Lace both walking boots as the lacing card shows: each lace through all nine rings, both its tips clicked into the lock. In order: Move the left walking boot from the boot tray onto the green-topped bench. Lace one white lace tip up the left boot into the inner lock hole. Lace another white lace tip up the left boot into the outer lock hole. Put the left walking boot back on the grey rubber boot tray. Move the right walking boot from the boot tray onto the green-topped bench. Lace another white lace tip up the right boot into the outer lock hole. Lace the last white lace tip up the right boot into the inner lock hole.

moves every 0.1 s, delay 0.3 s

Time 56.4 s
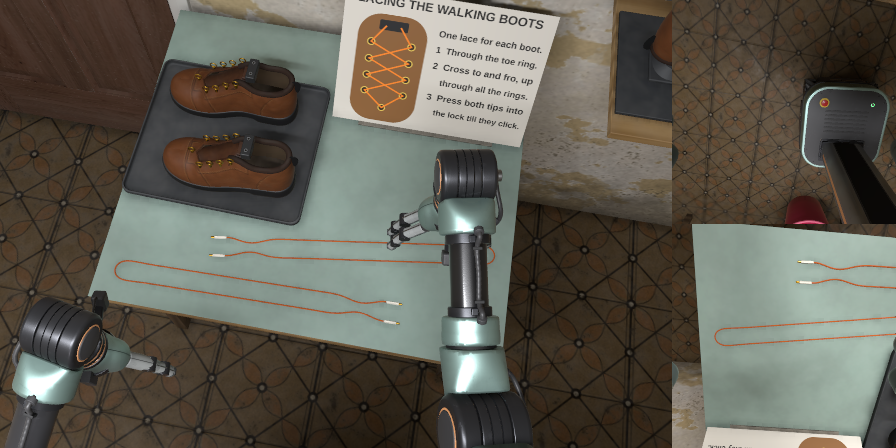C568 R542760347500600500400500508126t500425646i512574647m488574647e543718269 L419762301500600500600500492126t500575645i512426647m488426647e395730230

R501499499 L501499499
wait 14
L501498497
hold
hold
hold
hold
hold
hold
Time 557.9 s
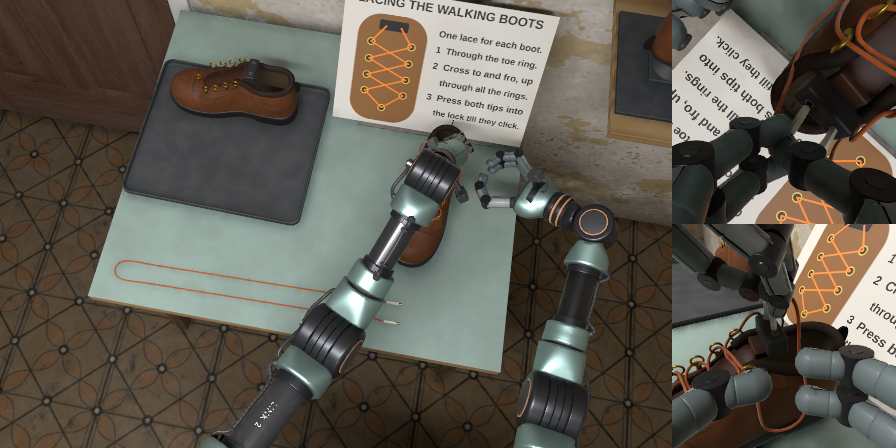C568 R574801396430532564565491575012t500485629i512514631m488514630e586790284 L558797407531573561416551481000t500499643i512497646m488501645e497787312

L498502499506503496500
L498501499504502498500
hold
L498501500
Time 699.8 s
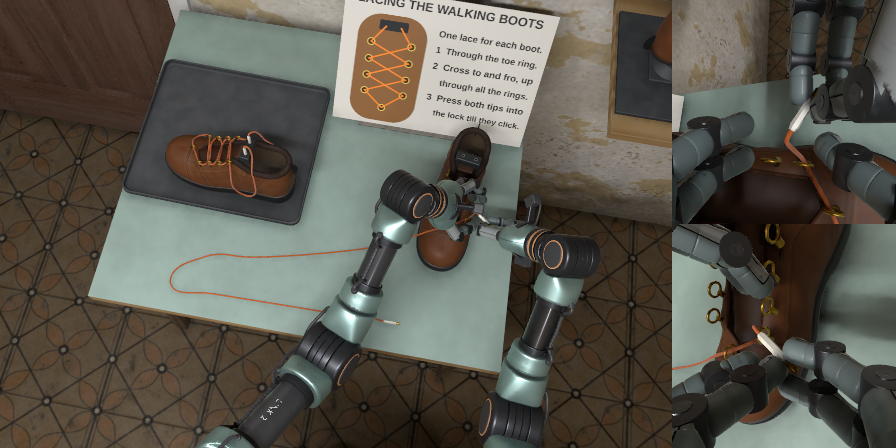C568 R576813372466578553593535509000t500493645i512508647m488503645e575814280 L569812379563576517478539410036t500527646i512474646m488474647e497808311

hold
hold
hold
hold
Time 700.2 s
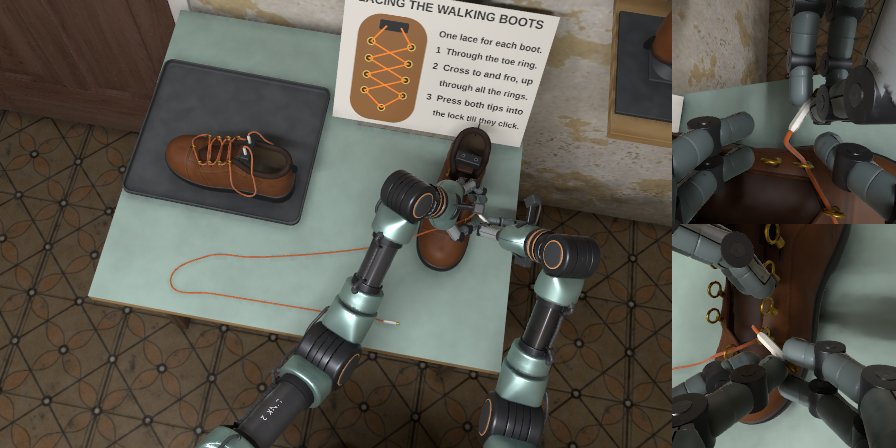C568 R576813372466578553593535509000t500493645i512508647m488503645e575814280 L569812379563576517478539410036t500527646i512474646m488474647e497808311

hold
Ri500492497
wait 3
L499499500500500499500t500494500i500506500m500506500
L499499500499500499500i500505500m500505500
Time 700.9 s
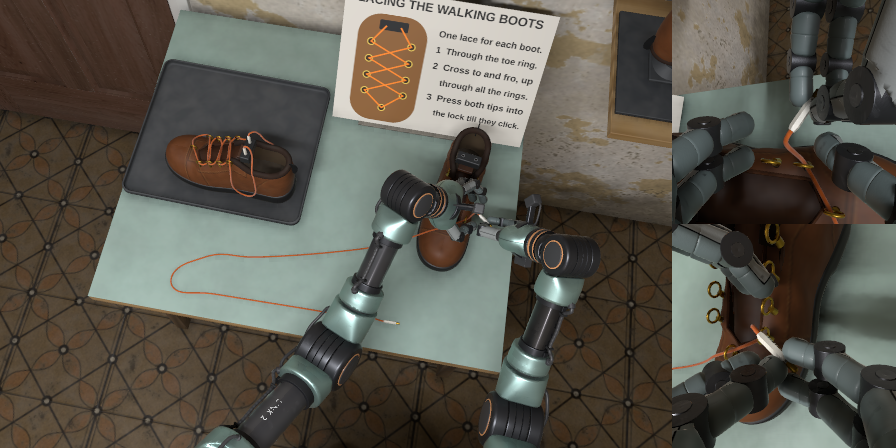C568 R576813372466578553593535509000t500493645i512507647m488503645e575814280 L569812379563576517478539410036t500527646i512474646m488474647e497808311

L499500500498500499500t500496499i500503499m500503499
L498500499498500499500t500497500i500503500m500503500
L498500499t500495500i500504500m500505500
L499499499499500499500m500504500
Lt500495500i500504500m500505500
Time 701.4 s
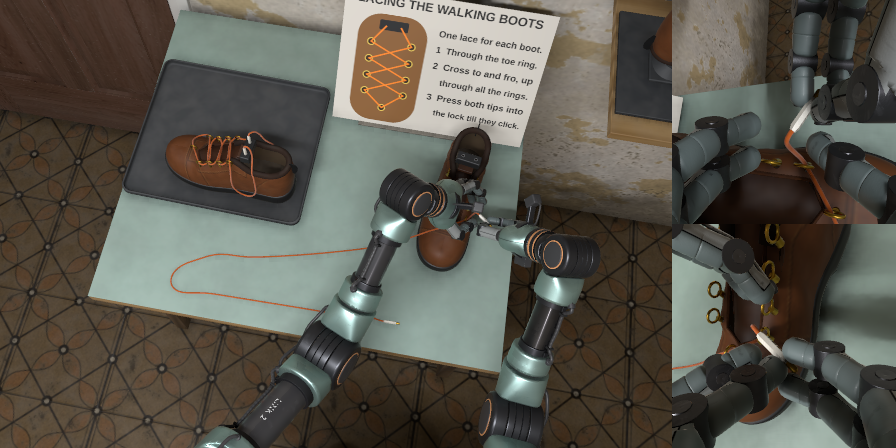C568 R576813372466578553593535509000t500493645i512507647m488503645e575814280 L569812379564575516478537410026t500522645i512479646m488479646e496808311

Lt500495500i500504500m500505500
Lt500495500i500504500
Lt500495500i500504500m500505500
Lt500495500i500504500m500505500
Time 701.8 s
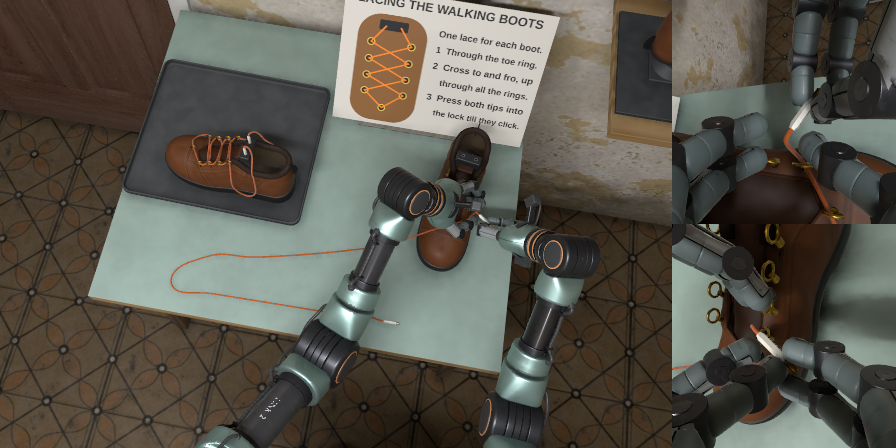C568 R576813372466578553593535509000t500493645i512507647m488503645e575814280 L569812379565575515479536409016t500516645i512483646m488483646e496808312

Lt500495500i500504500m500505500
Lt500495500i500504500m500505500
Lt500495500i500504500m500505500
Lt500495500i500505500m500505500
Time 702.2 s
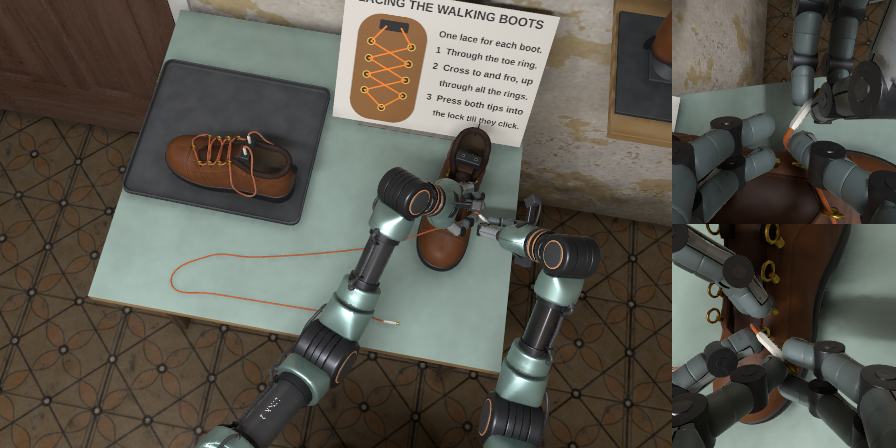C568 R576813372466578553593535509000t500493645i512507647m488503645e575814280 L569812379565575515479536409005t500510645i512487646m488489647e496808312

Rt500504499i500494498 Lt500495500i500505500m500505500
Rt500501499i500498499m500499500 Lt500495500i500505500m500505500
Rt500499500i500501500m500501500 Li500506500m500505500
Rt500498500i500502500m500503500 Li500507499
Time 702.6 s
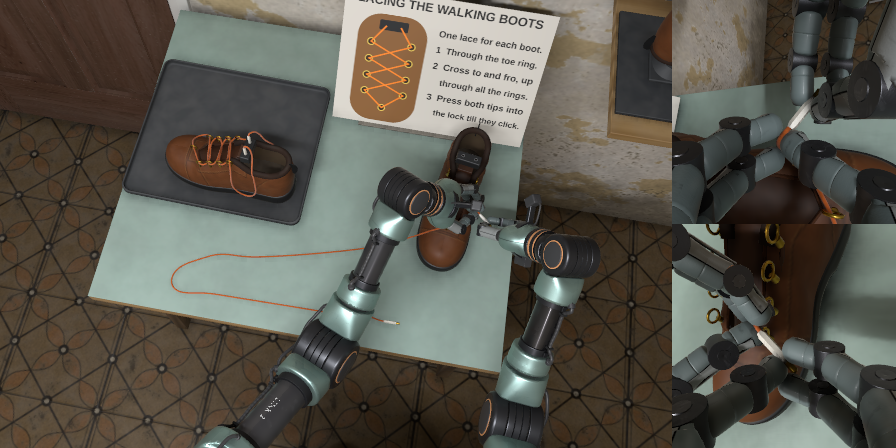C568 R576813372466578553593535509000t500493645i512507647m488503645e575814280 L569812379565575515479536409000t500506646i512491647m488494647e496808312

Rt500497500i500503500m500504500 Lt500495498i500504499m500503499
Rt500496500i500503500m500504500 Lt500492496i500506497m500505497
Lt500490495i500507496m500506497
Rm500503501 Lt500493496i500505497m500504498
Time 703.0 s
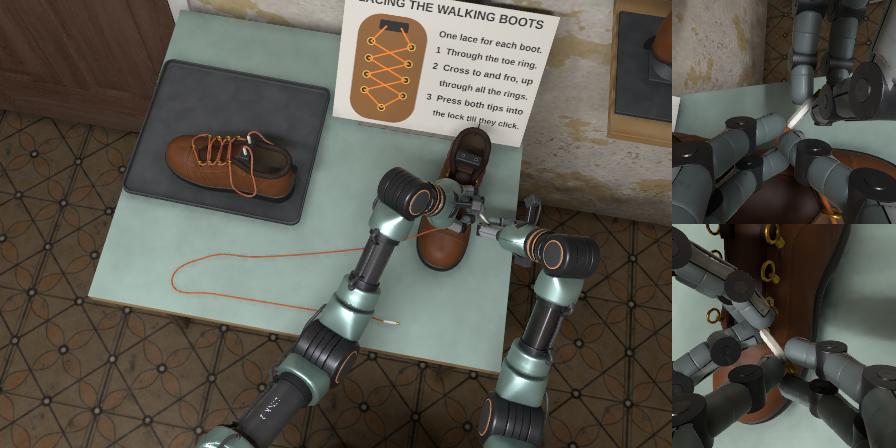C568 R576813372466578553593535509000t500491645i512509647m488505645e575814280 L569812379565575515479536409000t500505647i512493648m488498648e496808312

Rt500498500m500504501 Li500505498
R501498497m500504501 Lt500494497
R503497495m500503501 L499499499499499499500
R506497492500499499500 L498496498496497498500
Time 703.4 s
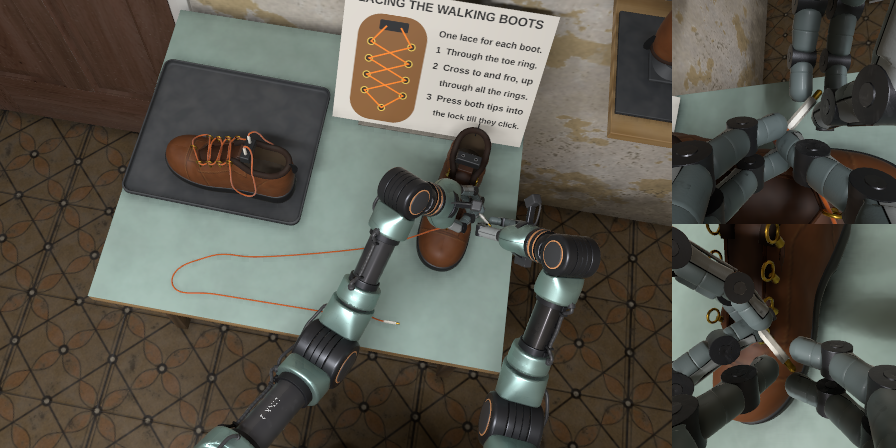C568 R576813372466578553593535509005t500488645i512512647m488508645e575814280 L569812379565575515479536409000t500504647i512494647m488498647e496808312

R509497490501497497500 L497493497493494496500
R510497492503494493500 L497488496489491493500
R510498494504491489500 L496486495485488490500
R508499496504488486500 L495484495483487489500
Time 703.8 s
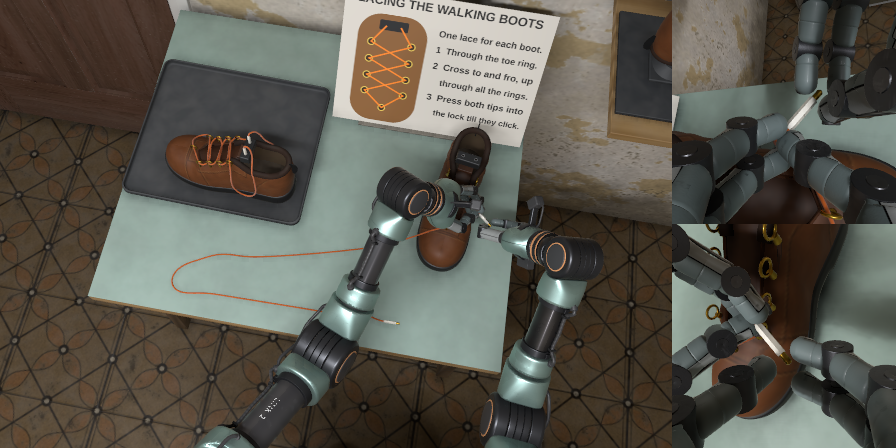C568 R578813370466578552593534510008t500487645i512512647m488512646e577815279 L569811379566574514482533407000t500504646i512494647m488498647e495808312

R507500498504486485500 L494485495482487489500
R507500498505486484500 L494484495482487489500
R507500498505487485500 L495484495482486489500
R505500498504489488500 L495484494483486489500
